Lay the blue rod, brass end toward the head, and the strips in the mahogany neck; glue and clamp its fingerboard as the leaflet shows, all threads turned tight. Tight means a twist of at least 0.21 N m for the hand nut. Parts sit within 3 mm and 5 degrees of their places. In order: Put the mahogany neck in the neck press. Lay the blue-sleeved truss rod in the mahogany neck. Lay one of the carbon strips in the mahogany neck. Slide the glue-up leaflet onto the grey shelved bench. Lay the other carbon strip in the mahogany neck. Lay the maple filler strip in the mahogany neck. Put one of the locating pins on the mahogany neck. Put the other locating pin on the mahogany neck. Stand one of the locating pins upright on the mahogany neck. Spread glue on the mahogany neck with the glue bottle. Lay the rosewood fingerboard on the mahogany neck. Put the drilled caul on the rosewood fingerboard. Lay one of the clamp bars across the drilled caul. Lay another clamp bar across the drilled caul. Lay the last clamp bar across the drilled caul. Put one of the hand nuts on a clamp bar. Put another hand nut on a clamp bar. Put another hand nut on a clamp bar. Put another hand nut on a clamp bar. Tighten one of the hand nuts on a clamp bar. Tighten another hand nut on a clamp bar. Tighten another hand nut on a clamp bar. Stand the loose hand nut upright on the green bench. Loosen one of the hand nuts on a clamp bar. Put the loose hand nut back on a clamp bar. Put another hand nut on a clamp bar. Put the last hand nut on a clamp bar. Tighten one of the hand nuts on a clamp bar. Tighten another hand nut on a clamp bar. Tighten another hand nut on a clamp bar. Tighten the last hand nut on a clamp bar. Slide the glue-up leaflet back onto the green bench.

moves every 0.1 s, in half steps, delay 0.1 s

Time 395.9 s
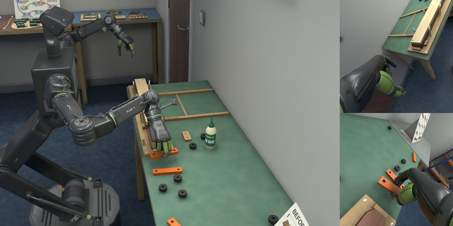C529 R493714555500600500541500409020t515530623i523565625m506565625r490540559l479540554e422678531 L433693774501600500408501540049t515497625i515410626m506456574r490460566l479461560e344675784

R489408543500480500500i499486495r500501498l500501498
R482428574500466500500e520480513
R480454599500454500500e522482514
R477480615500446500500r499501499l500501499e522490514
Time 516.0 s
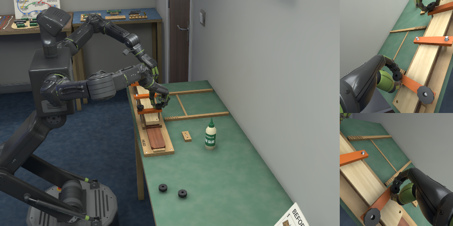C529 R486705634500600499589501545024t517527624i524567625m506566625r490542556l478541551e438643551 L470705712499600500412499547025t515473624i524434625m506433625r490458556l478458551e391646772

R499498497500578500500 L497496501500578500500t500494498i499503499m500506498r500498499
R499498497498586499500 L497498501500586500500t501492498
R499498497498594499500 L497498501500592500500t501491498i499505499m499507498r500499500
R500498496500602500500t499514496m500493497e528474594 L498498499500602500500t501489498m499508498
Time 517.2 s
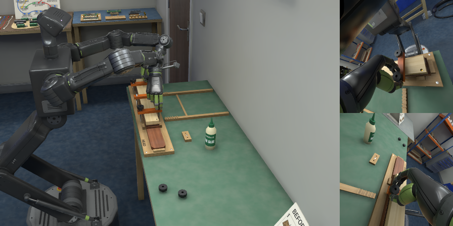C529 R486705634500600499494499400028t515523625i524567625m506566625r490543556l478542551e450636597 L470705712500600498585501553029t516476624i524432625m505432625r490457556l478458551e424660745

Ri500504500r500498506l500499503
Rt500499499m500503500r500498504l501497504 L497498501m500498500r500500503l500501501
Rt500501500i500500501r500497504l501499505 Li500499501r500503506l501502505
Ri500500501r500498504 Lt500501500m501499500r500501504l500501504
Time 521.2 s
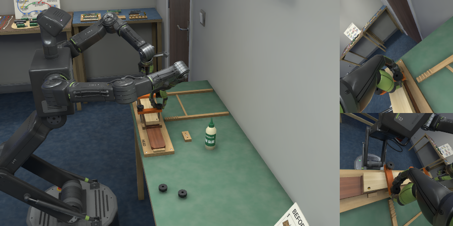C529 R486705634500600499416500555025t513527624i524565625m507568625r490540562l479539556e454659574 L470705712500600500503500400025t516473624i524433626m506433625r490460563l479461557e419633736

R500496500501618498500r500500497l500500498 L497498501500616500500t499488497i499509497r500500497l500500498
R500498500501610498500 L497498501499608502500r500499497l500500498e440508580
R501498498501602498500t503513496r500501498l500501498 L498498499499600502500
R501496498501592498500e461460461 L498498499498592499500
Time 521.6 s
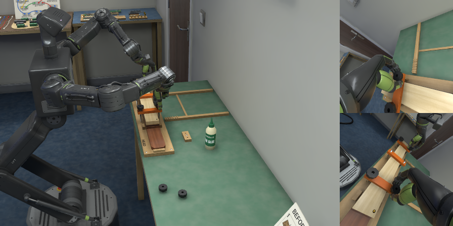C529 R485705634500600499487501599025t514527624i524566625m507568625r491540559l479539553e444656554 L470705712499600500426500432024t516473624i524434626m507433625r490460559l479460554e407632753

R501496498501582498500e466446479 L497498501498582499500r500499498l500499499
R501496498501576498500t501512497r499501499l500501499 L497498501498574499500
R499498497501572498500 L497498501500570500500e462526538
R499498497498570499500e494464513 L498498499499570502500m500506498r499499499l500499499
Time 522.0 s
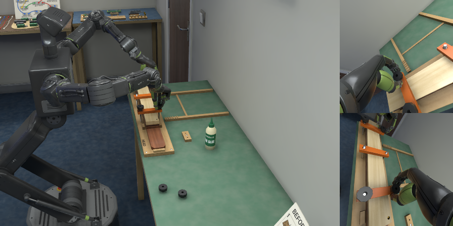C529 R486705634499600499548501588025t516527624i524566625m507568625r490541557l479541552e436646548 L470705712500600500401500489024t515473624i524434625m507433625r490459557l479459552e396638765

R499498497498572499500m499494498r500501499l500501499e506488513 L498498499499570502500
R500498496500574500500e518514513 L498498499497570501500
R500496496500574500500e528528520 L498498499497572501500e498558522
R500496496498576499500e534520533 L498498499499574502500
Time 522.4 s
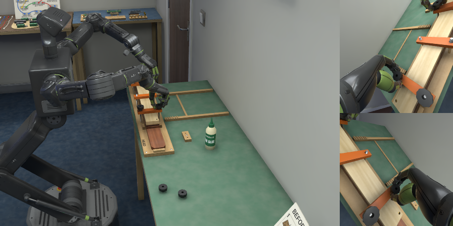C529 R486705634500600499586501551025t516527624i524566625m506568625r490542556l478542551e437643550 L470705712500600500409500541024t515473624i524434625m507433625r490458556l478458551e391644771

R500498496498578499500 L497498501499576502500t501492498i499507498m500504498r500499500e520556506
R500498496500582500500 L496498500500582500500t501491498
R499496494500590500500t499513496r500501500 L496498500500590500500t501489497i498508498m500505498
R499498494500598500500e531472590 L497498498500598500500t501488497i498509498m500507498
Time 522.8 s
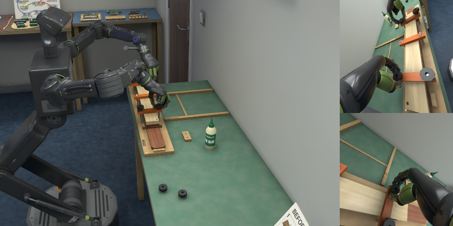C529 R486705634500600500600500496025t517526624i524566625m506567625r490542556l478542551e444644560 L470705712500600500446500584025t515473624i524434625m507433625r490457556l478458551e395656772

R499498494499608502500 L497498498499606502500
R499496494499616502500e526484604 L497498498502614501500t502490498m500506499e584512427
R496498495499618502500e515480604 L497498498502618501500t502492498i499507498m500504498
R496498495497614501500t501510498i499497500m500498500e505474598 L497498498502614501500t501495499i500504499m500503499
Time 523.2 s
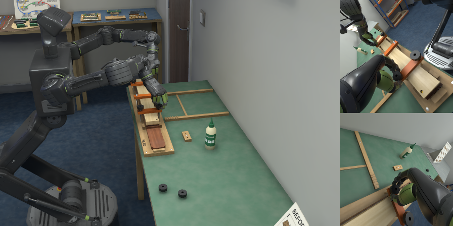C529 R486705634500600500568500427025t514525624i524564625m506565625r490543556l478542551e450640579 L470705712500600499520501598025t515473624i524434626m507433625r490457556l478458551e410661762

R495496497499598502500t501503500i500499500m500499500e502484579 L496498500500598500500t499498500i500501500m500501500
R495496497499582502500t501499500i500502500m500502500e500494559 L496498500502582501500t499501500i500498500m500498500
R495498497501570503500t501497500i500504500m500504500 L497500498502570501500t499502500i500496500m500496500e533484440
R497498498502544501500t502496500i500506500m500505500 L498498496502544501500t499504500i500494500m500495500
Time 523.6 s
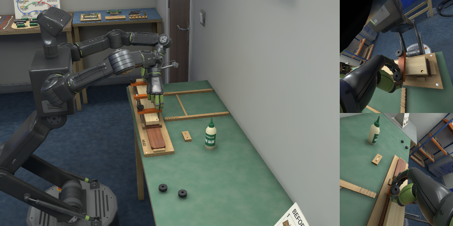C529 R486705634501600499502499400027t513523625i524565625m506566625r490543556l478542551e450636596 L470705712500600499581501559027t515475624i524434626m506432625r490457556l478458551e423661746

R498500499i500504500m500504500 L499496497
R497498501 Lm500498500
Rt500501500i500502500r500499502l500499501 Li500498500r500501502l500501501
Rt500501500i500502500m500501500r500497503l500498504 Li500499500r500500504l500501503
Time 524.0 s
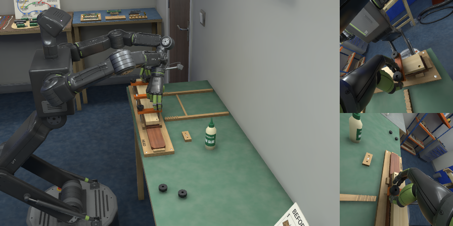C529 R486705634500600500482500402036t515520625i524570625m506571625r490543556l478542551e451637598 L470705712499600499591501542036t514479624i524428626m506428625r490457556l478458551e425658742

R498498499500500500500m500501500r500498506l501497504 Lr500501504
R498500499500474500500r500499504l501499505 L498498499501480498500t501500500r500503504l501501506
R498500499500428500500i500501500m500501500r500500503e489476476 L498498499501444498500r500502504e477496540
R498496499500394500500r500500502l500500503 L496498500498418499500r500502503
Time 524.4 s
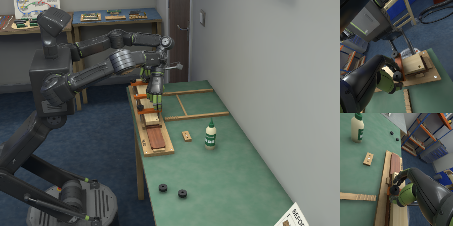C529 R486705634500600500490500401036t515521625i524572625m506572625r490540561l479539555e450637597 L470705712499600500588501547037t514479624i524427626m506428625r490459561l478460555e425659743

R496494500500382500500r500500502 L494496501498408499500r500500502l500500502
R496498500500382500500r500500502l500500502e478484422 L496498500500406500500r500500502e444496571
R498498499500382500500r500500502 L498496499500406500500
R499498497500382500500r500500502e473506400 L499496497498408499500r500500502l501501501
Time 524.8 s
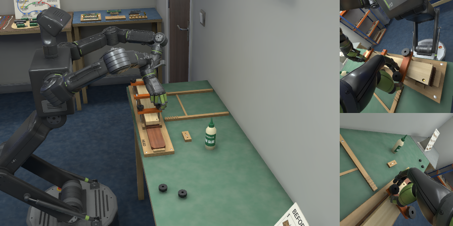C529 R486705634500600499566500425037t515521625i524573625m506573625r490540564l478539558e446631584 L470705712499600500543500590037t515479624i524427626m506428625r490460564l478460559e414658757

R498498499500384500500 L499496497499408497500
R498500499502388501500e468532397 L497496498499410497500e435478547
R499500497503396499500 L497498498498416499500
R499498497503404499500l500499501 L498498499498424499500
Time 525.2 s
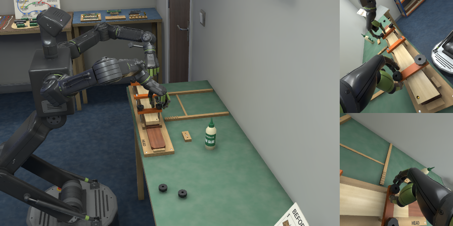C529 R486705634499600498600501503037t515521625i524573625m506573625r490540566l478540559e440634562 L470705712499600500476499597037t515479624i524427626m506428625r490460566l479461560e400655768

R499498497502414501500e479534447 L498496499498434499500e464466513
R501498498502422501500 L498496499498440499500e473454502
R503498499503426499500e498544473 L498498499499442497500
R501498498501426498500e508566477 L498498499501442498500
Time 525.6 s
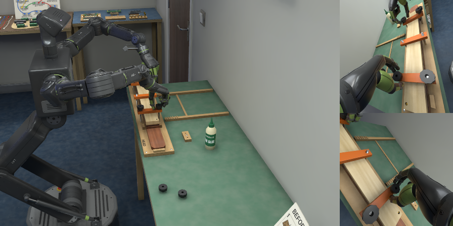C529 R486705634500600498577501564037t515521625i524573625m506573625r490540566l478539560e436642550 L470705712499600499431500573037t515479624i524427626m506428625r490460566l479461560e392647771

R499498497500426500500e516572489 L498498499500440500500
R499500497500424500500 L498498499499440502500e501466484
R498500499500416500500 L498498499500436500500e511492490
R499498502500410500500 L497498501500430500500e521504489
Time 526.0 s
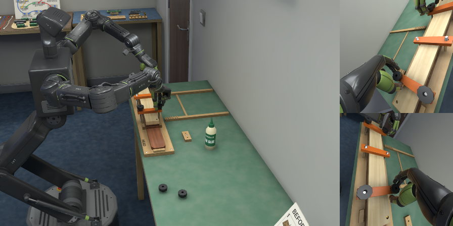C529 R486705634500600499531501595037t515521625i524573625m506573625r490540566l478539560e439655548 L470706712499600499407500536037t515479624i524427626m506428625r490460566l479461560e390638768

R498498503500402500500 L500496500500424500500
R497498501500392500500 L500496500500416500500
R498498499500384500500 L499496497501410498500
R498498499500382500500e549508609 L498498499501408498500e557468432
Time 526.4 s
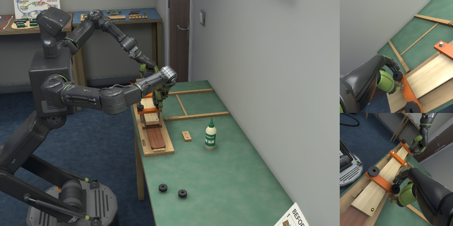C529 R486705634500600500460500592037t515521625i524573625m506573625r490540566l478539560e447661559 L470706712499600499402499481037t515479624i524427626m506428625r490460566l479461560e397636763

R497498501498388499500t500505500i500496500m500496500 L498498499500412500500t500495500i500506500m500504500
R497498501498404499500 L497498501500424500500
R497498501498418499500t500505500i500495500m500496500e516492579 L496498500500436500500t500495500i500506500m500504500e540490447
R497498501497432498500t500505500i500495500m500496500e508478562 L496498500500448500500t500495500i500505500m500504500
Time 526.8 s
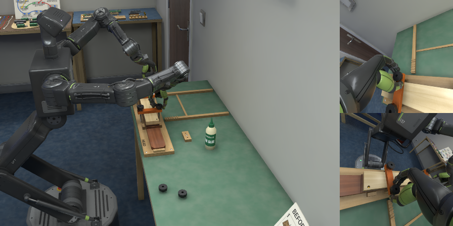C529 R486705634500600501406499534031t515524625i524570625m506570625r490540566l478539560e455662580 L470705712500600500432500427030t515475625i524431626m506430625r490460566l479461560e407631751

R498496499497460498500t499500499i500496500m500496500 L498498499500470500500t500501500i500501500m500504501
R498498499497500498500t499502499i499500500m500501500e498490506 L498498499501500503500t501496499i499504499m500501500l500500499
R498498499497554498500t499508498i499498499m500499499r500500499l501500499e493494462 L497498501501536503500t502490497i499506498m500503498r500499498l500500498
R498498499498592499500t501514497i499496498m500496498r500500497l501500497 L496498500500562500500t502484496i499508498m500506497r500500497l501500497
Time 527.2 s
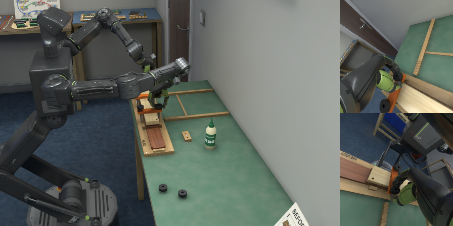C529 R486705634499600501400499507028t515524624i524566625m506567625r490540566l478539560e456659587 L470705712500600500450500414028t515475625i524433626m506433626r490460566l479461560e411630745

R497498498500608500500t502516496i499493498m500494498e474500403 L497498498498572499500r500500497
R498498499500612500500t503514497m500493498r500500497l501500497 L498498499500574500500t500485496i499509497r500500497l501500497
R498498499501612498500r500500497l501501497e457492400 L498498499500574500500r500500497e454520554
R498498499501610498500 L498498499498572499500t499486496r500500497l500500498
